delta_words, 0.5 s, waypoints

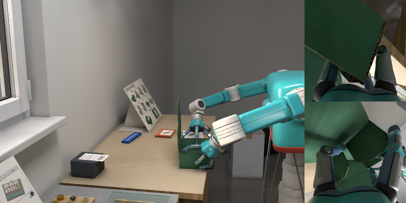R 218 614 1825, -8 74 -67, -10 -67 -74, 91, tips 0 -36 123, 88 0 115, 0 68 123, -89 0 113. L 190 628 1593, -58 77 25, 73 63 -25, 93, tips 0 29 122, 18 0 123, 0 -78 119, -1 0 119. Base. Camera 1410, 0 21 98, 100 1 0

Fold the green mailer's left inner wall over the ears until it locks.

R left 1 up 1 near 1 tipaway 0t500500500i496500503m500500500r513500509 L down 4 away 1 tipaway 0 close 1t500500500i493500498m500501500r513500491 B500500500
